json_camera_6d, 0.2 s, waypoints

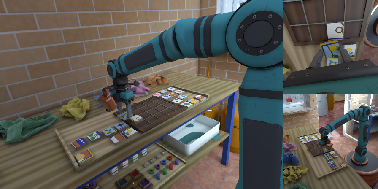R -84 93 818, 9 93 36, 73 18 -65, 53. Camera 457, -9 -93 -37
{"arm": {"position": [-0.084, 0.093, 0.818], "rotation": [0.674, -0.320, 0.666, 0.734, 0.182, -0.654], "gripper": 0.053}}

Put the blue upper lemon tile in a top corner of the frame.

{"arm": {"position": [-0.043, 0.066, 0.876], "rotation": [0.701, -0.320, 0.637, 0.707, 0.194, -0.680], "gripper": 0.043}}
